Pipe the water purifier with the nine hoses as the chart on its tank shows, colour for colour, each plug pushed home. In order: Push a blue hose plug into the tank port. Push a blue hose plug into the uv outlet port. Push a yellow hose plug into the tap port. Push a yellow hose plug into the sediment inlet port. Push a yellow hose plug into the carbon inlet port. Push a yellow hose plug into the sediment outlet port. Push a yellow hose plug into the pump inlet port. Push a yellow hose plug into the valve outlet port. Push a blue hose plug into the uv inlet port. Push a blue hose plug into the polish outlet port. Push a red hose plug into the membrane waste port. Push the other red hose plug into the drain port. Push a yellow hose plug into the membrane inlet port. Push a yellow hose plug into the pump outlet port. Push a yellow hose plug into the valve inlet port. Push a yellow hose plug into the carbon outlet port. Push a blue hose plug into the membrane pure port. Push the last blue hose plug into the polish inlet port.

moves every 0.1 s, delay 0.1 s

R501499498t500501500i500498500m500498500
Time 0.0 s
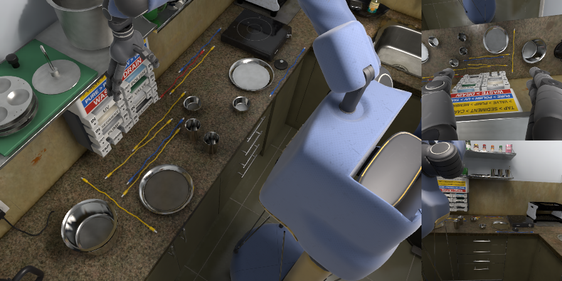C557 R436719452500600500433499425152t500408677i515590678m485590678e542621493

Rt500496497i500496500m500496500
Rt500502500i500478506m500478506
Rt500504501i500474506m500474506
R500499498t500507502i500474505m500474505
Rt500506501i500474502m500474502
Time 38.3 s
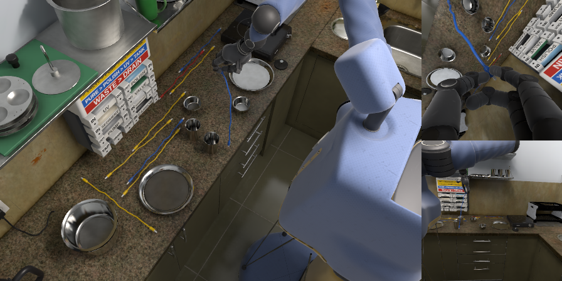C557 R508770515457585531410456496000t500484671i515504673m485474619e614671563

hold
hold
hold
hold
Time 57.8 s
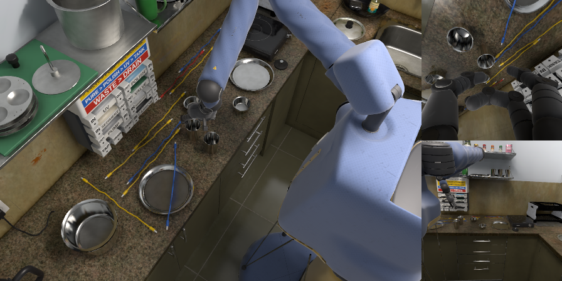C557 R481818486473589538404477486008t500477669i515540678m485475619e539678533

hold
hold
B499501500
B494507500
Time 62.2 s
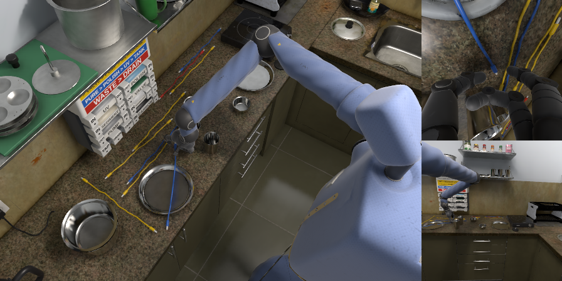C557 R459868485474589538418459541008t500477669i515540678m485475619e552735514

R500499499t500513499i500488500
hold
hold
Rt500504500
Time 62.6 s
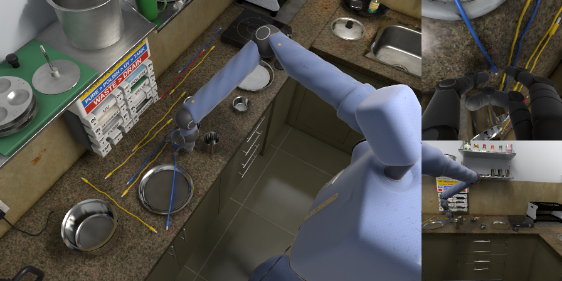C557 R458868485474589537418459540000t500488669i515531678m485475619e552735514

hold
hold
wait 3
R500500500498499500500
R499503502495498500500
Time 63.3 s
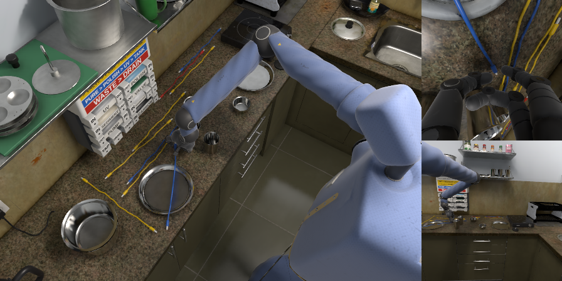C557 R458868485474589537418459540000t500491669i515528678m485475619e553735514

R498507505492498500500
R497511506491497500500
R498511504492497500500
R499510503
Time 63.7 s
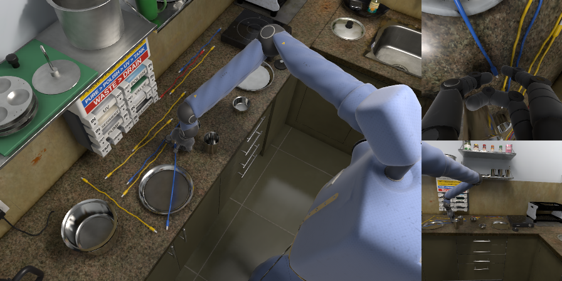C557 R457872487473593527417464542000t500491669i515528678m485475619e559738518

R500506500498499501500
R500504498
hold
Rt500500498
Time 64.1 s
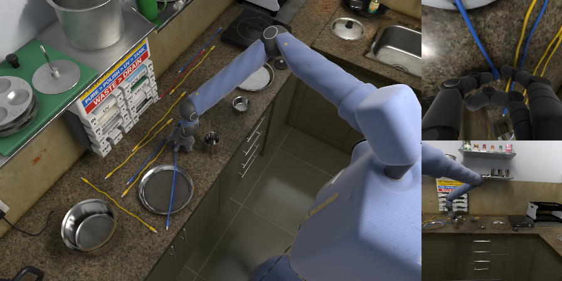C557 R457875487472593523416464542000t500491668i515528678m485475619e560740519

Rt500500496
Rt500499496
Rt500500499i500488500
Rt500500503i500484498
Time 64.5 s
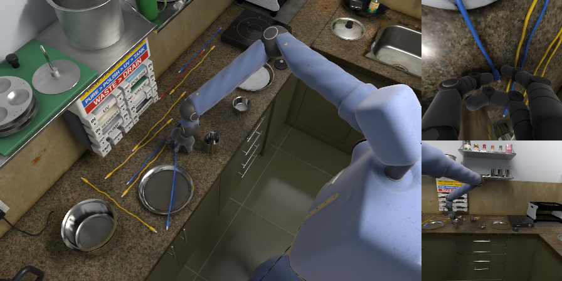C557 R457876488472593523416464542000t500491664i515528678m485475619e561740519

Rt500500504i500483497
Rt500499503i500481495
Rt500499502i500481494
Rt500501498i500481492
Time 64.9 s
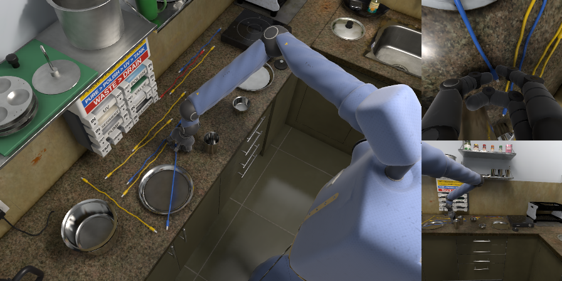C557 R457875488472593524417464542000t500490669i515515677m485475619e561740519

Rt500504495i500480491
Rt500504496i500479490
Rt500506495i500479490
Rt500509494i500479489
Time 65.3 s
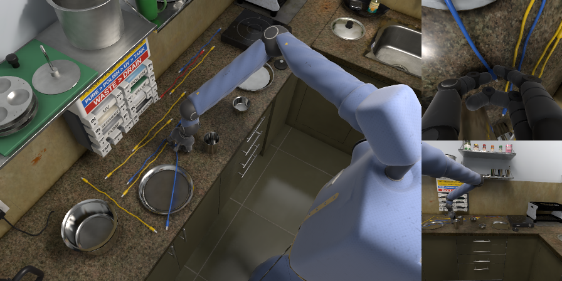C557 R457875488471593523417464542000t500488667i515511676m485475619e561740519

Rt500512493i500479489
Rt500515491
Rt500518490
Rt500521488
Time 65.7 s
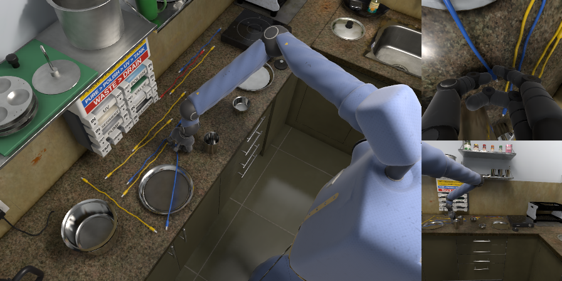C557 R457875488471593523417464542000t500489667i515511675m485475619e561740519

R501501499t500522487i500479489
hold
hold
hold
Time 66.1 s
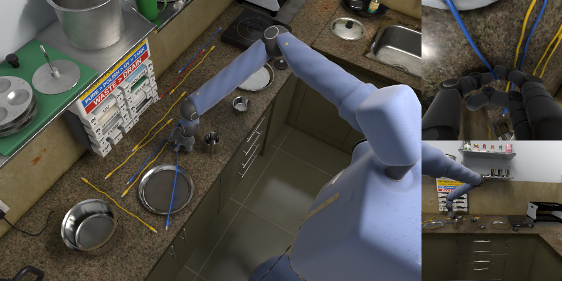C557 R457875487472593523416464542000t500492667i515514676m485475619e561740519

hold
hold
R500496499
R501490498501500499500e497494499
R501480495e497487500
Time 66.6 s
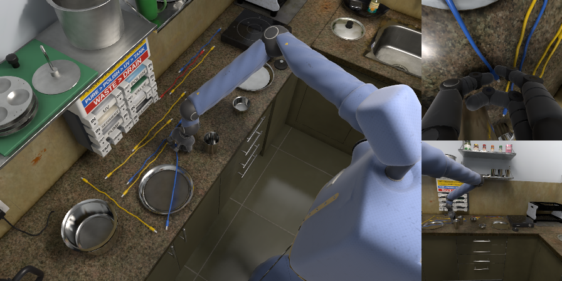C557 R457874488472593523416464542000t500493667i515515676m485475619e561739519

R502473492501499499500e498483501
R503468491501498498500
R504466490502498498500
R503461489502498498500
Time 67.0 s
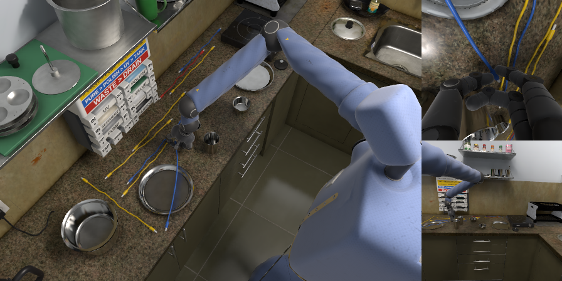C557 R458863485473593524415465539000t500493667i515515676m485475619e560731519

R503457487502498497500
R504451485502497497500e492468497
R505447482502496496500e491463494
R505444481503496496500e492463493
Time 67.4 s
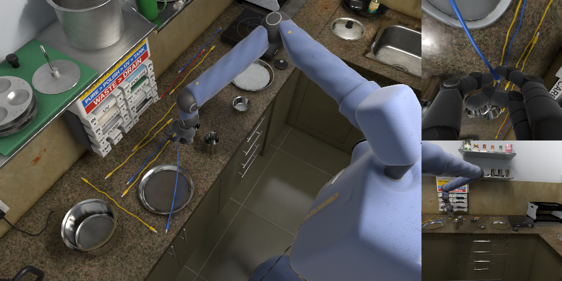C557 R460845480474593526412466535000t500493667i515515676m485475619e558718518

R505445481503496496500e492466492
R505446481503496496500e492467491
R504445480503496495500e491466489
R503447479503495495500e489466486
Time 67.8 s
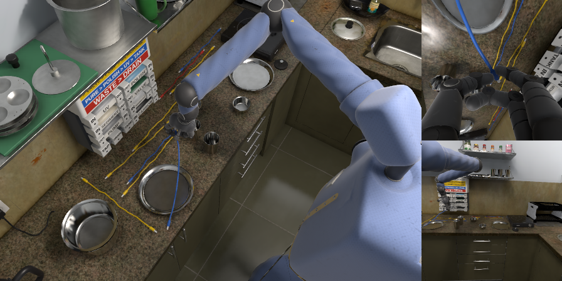C557 R462823473477593528409469528000t500493667i515515676m485475619e555703515

R500446478504494494500e488465484
R498446478504494494500e485464480
R495447477504493493500e483464476
R490449476505492492500e480457469
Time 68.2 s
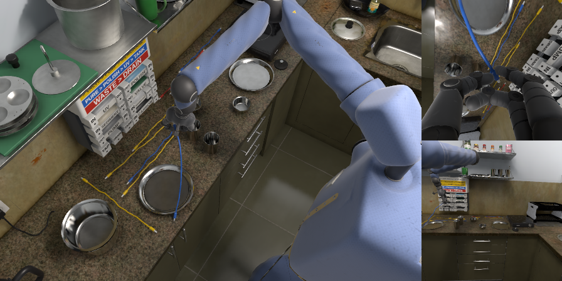C557 R462801464481593531405475518000t500493667i515515676m485475619e550687507

R485453475505491491500e476450459
R478458476506490490500e473440446
R474464477506489489500e473437435
R473471479505489490500e475446433
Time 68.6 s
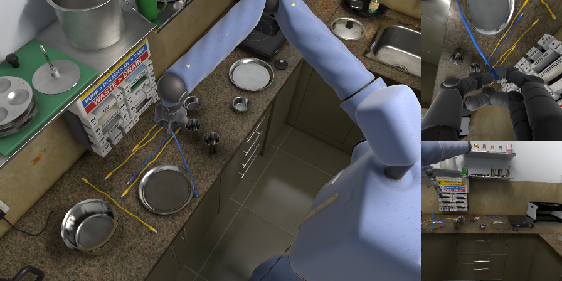C557 R455783455489593536401487503000t500493667i515515676m485475619e540662485

R473474482505490491500e478455435
R477480486504492492500e482467443
R480484489503493493500e484477449
R481489491502493494500e485485454
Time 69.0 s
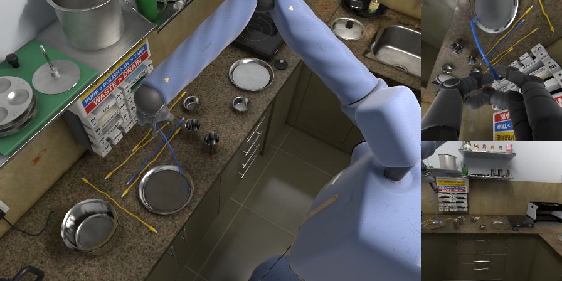C557 R445774449496591541401501489000t500493667i515515676m485475619e532646460

R481493491502494495500e484495463
R485497493502496496500
R490499495501497498500
R495499498501498499500
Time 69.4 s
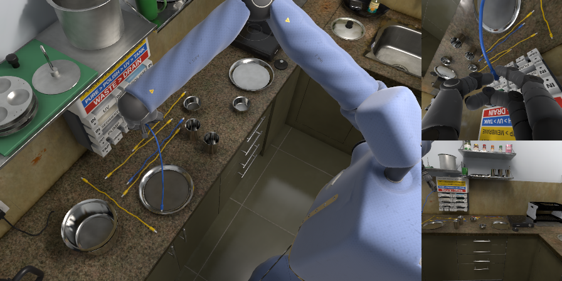C557 R437772446500590543402508482000t500493666i515515676m485475619e527645449

hold
hold
hold
R501499497
